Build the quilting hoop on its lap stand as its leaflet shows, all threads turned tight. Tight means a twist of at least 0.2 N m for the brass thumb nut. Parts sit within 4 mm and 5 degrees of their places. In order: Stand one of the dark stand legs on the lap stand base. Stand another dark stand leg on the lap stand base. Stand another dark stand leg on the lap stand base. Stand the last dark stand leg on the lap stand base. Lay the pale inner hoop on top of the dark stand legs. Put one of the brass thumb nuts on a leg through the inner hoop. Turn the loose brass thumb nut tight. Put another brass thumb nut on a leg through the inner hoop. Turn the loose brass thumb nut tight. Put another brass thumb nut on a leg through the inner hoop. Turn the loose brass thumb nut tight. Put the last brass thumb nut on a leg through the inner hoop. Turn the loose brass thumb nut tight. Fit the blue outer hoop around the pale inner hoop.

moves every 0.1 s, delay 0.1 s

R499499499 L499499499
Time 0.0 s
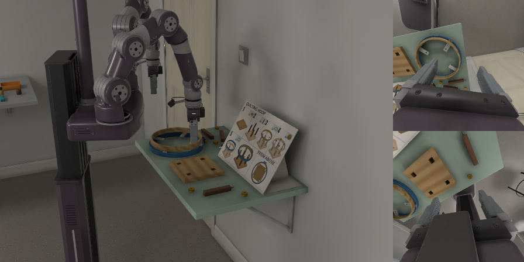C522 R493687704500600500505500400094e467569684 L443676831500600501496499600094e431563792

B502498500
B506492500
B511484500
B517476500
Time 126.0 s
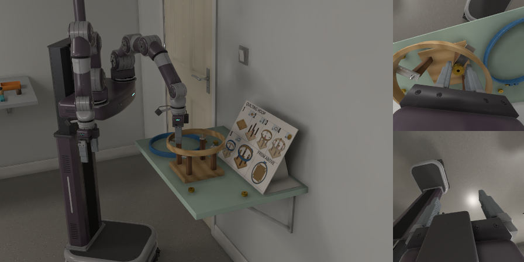C522 R384708702500600500479500402094e384583720 L475708745500600499490501600033e444611791

L500499501500442500500
L499499501500442500500
L499499501500442500500
L499499501500442500500
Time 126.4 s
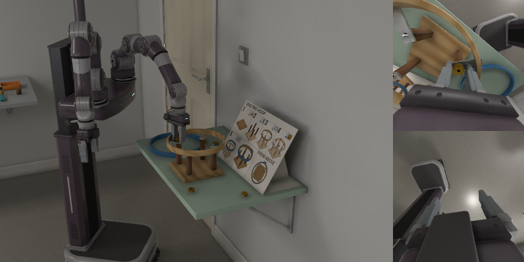C522 R384708702500600500479500402094e384583720 L475708745499600499420500560033e444611791

L500499501500442500500
L500499501500444500500
L499499501500454499500
L499499502500466499500
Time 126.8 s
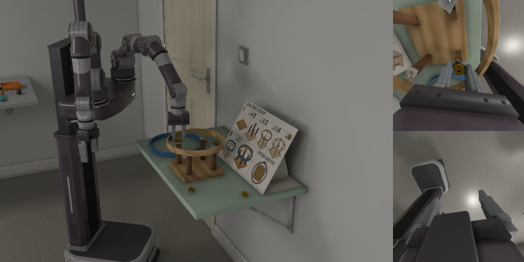C522 R384708702500600500479500402094e384583720 L475708745499600499401499483033e444611791

L499499501500481500500
hold
hold
hold
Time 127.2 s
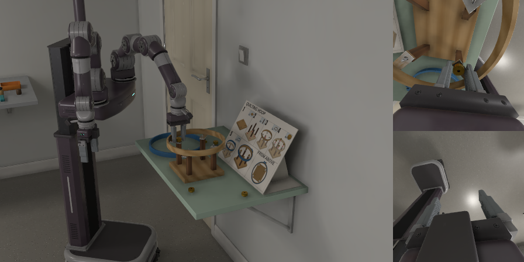C522 R384708702500600500479500402094e384583720 L475708745500600499408499460033e444611791

L499499502500512500467
L499499502500525500500
L500499501500539500500
L500499501500548500500
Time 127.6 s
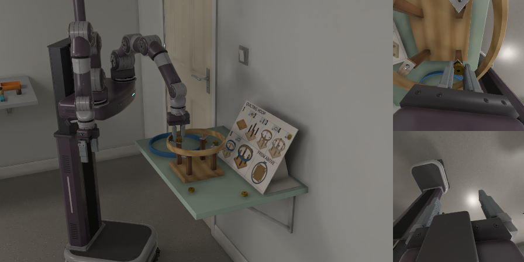C522 R384708702500600500479500402094e384583720 L475708745500600499401500483025e444611791

L500499501499553500500
L499499501499554500500
L499499501500554500500
L499499501500554500500
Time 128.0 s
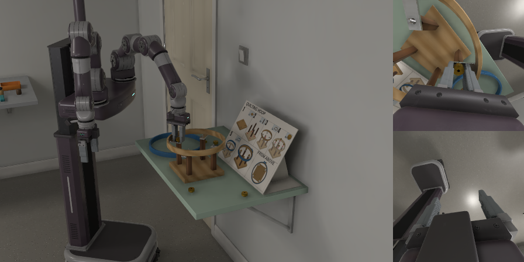C522 R384708702500600500479500402094e384583720 L475708745500600499417500555025e444611791

L499499501500554500500
L499499501500554500500
L499500501500554500500
L500500501500554500500
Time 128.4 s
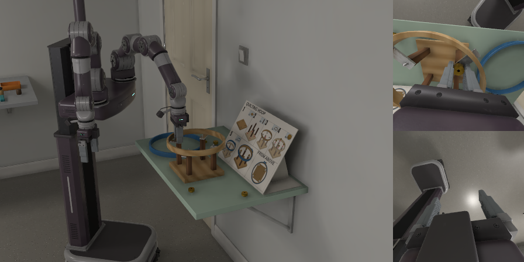C522 R384708702500600500479500402094e384583720 L475708745500600499479501598025e444611791

L500500501499554500500
L500500501499553500500
L499500501500553500500
L499500501500554500500
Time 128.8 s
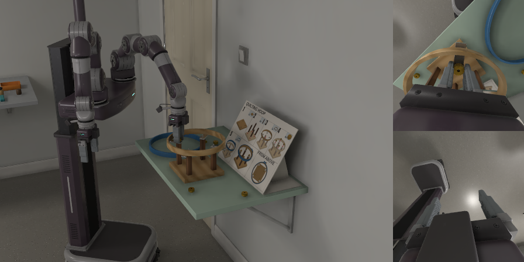C522 R384708702500600500479500402094e384583720 L475708745500600499553501585025e444611791

L499500501500554500500
L500500502500552500500
L500500502499544500500
L500500502500534500500
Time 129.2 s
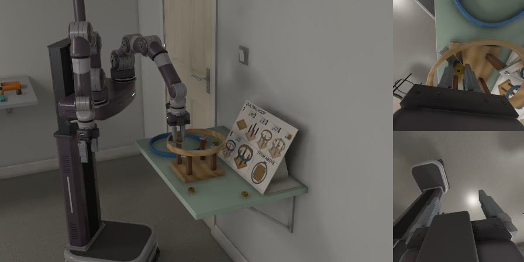C522 R384708702500600500479500402094e384583720 L475708745500600499597501525025e444611791

L499500501500525499500
L500500501500520500500
L500499501500518500500
L500499501500517500500
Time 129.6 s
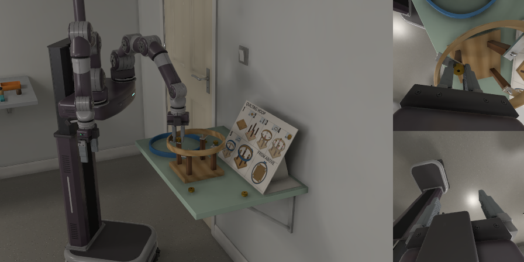C522 R384708702500600500479500402094e384583720 L475708745499600499599500490025e444611791

L500499501500517500500
L500499501500517500500
L500499501499517500500
L500500501499516500500
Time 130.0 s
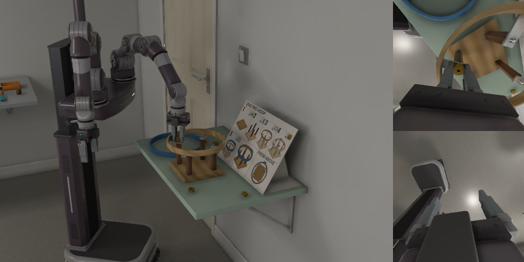C522 R384708702500600500479500402094e384583720 L475708745500600499594500466025e444611791

L500500502500516500500
L500500502500516499500
L500499501500513500500
L500499501500509500500
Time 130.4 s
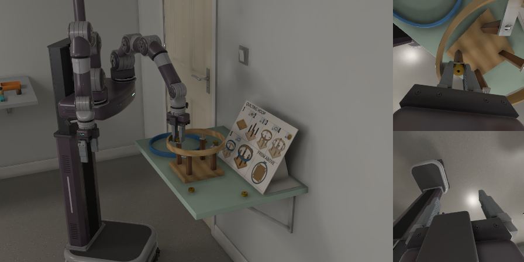C522 R384708702500600500479500402094e384583720 L475709745500600499584499445025e444611791

L500499501500506500500
L500499501500505500500
L500499501500506500500
L500499501500506500500
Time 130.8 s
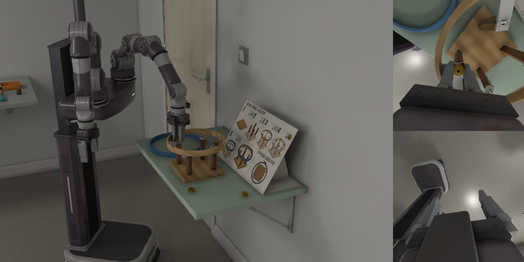C522 R384708702500600500479500402094e384583720 L475709745500600499579500438025e444611791

L500499501500506500500
L500499501500506500500
L499499501499506500500
L499499501499506500500
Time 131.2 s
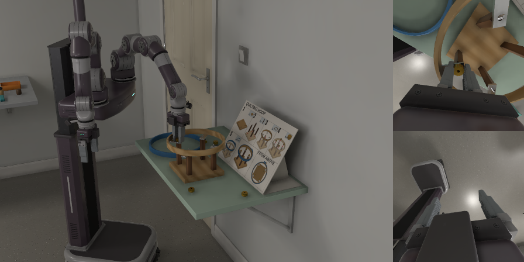C522 R384708702500600500479500402094e384583720 L475709745500600499573500432025e444611791

L500499501500506500500
L500499501500506500500
L499499501500500500500
hold
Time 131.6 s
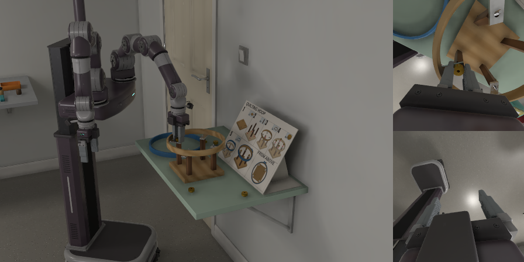C522 R384708702500600500479500402094e384583720 L475708745499600499568500427025e444611791

hold
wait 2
L500499501500501500500
L500499501500509500500
L499499501500519500500
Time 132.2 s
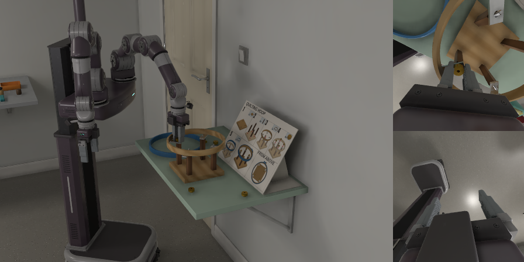C522 R384708702500600500479500402094e384583720 L475709745499600499569500428024e444611791

L499499501500526500500
L500499501499528500500
L500499501499524500500
L500499501500518500500
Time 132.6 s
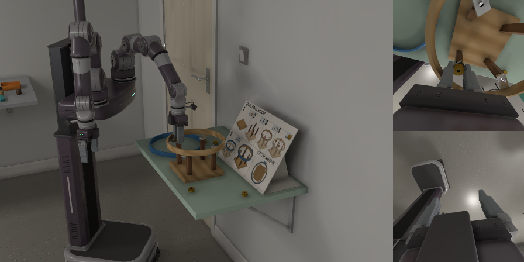C522 R384708702500600500479500402094e384583720 L475709745499600499544499410026e444611791

L499499501500510500500
hold
hold
L499499501500500500514
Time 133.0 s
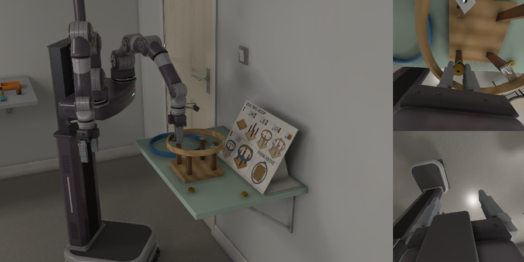C522 R384708702500600500479500402094e384583720 L475708745499600499528499404025e444611791

hold
hold
hold
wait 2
R509500500500497500460 L500491504
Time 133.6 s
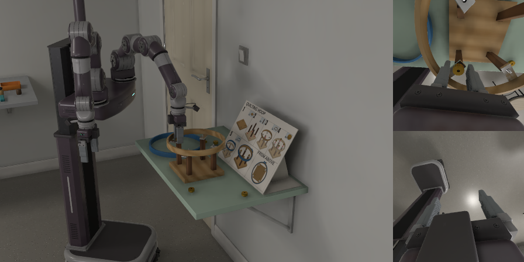C522 R384708702500600500479500402094e384583720 L475708745499600499528499404039e444611791

R520501499500493500460 L499483508
R533503497500488500460 L499475518
R543504496500484500477 L498472530
R550505495500482500500 L497473541
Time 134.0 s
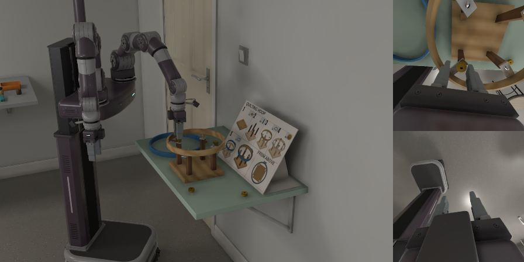C522 R392709701500600500488500401053e389584719 L475703748499600499528499404039e443605794

R552506495499481499500 L497477548
R553507495500481499500 L496480552
R553507494500481499500 L496482554
R553507494500482498500 L496483554
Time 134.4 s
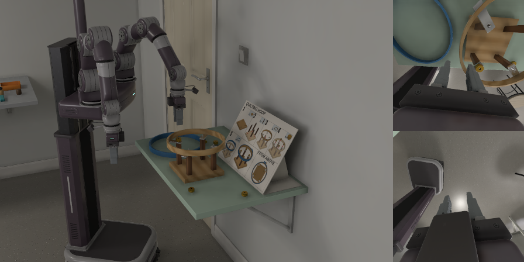C522 R413712699499600500514500401039e404588718 L474693767500600498528498404039e441591807

R552508495500482498500 L496484554
R552508494500481499500 L496485554
R552508494500481499500 L496485555
R553508494500481498500 L496485555
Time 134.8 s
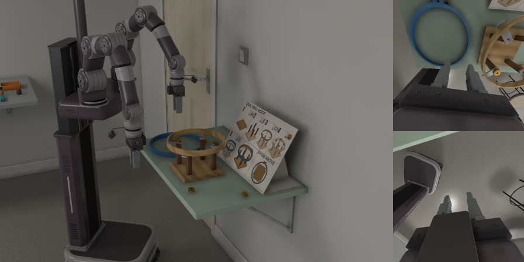C522 R435716696499600500540501408039e417595717 L473687789500600498528498404039e437580821

R553508495500481498500 L496485555
R552509495500481499500 L496486554
R552510494499481499500 L496486554
R552511494499481498500 L496486554
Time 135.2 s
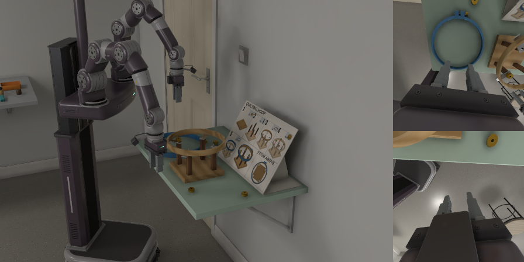C522 R457719693499600501563501422039e429603717 L472681811500600498528498404039e431573834

R552512495500481498500 L496486552
R550514495500482499500 L496488542
R546516495500483499500 L497491529
R536516496500487499500 L499495516
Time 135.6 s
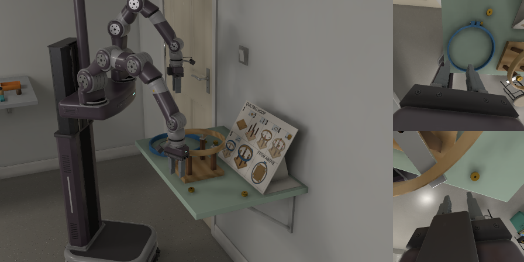C522 R478725690499600500581501441039e440616717 L470676830500600498528498404039e425569844

R524513497500491498500
R512507498499495498500 L499499502500500500500
L498499501
hold
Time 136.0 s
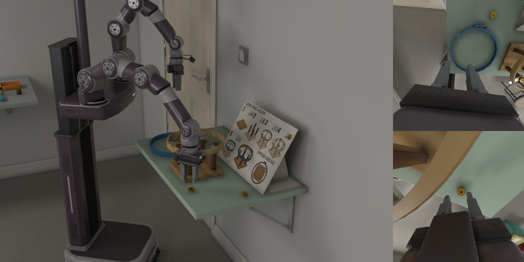C522 R489730688499600500588501453039e445627717 L471675834500600499528499404039e424569845

hold
hold
hold
L500500500
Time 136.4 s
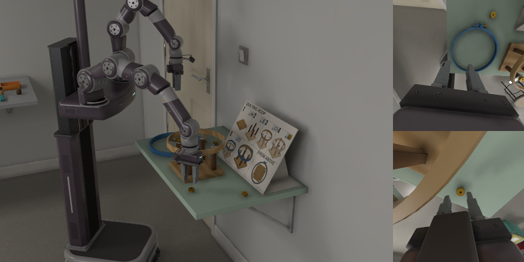C522 R489730688500600500589500454039e445627717 L470675834500600499528499404039e424569845

R499498501
hold
hold
hold
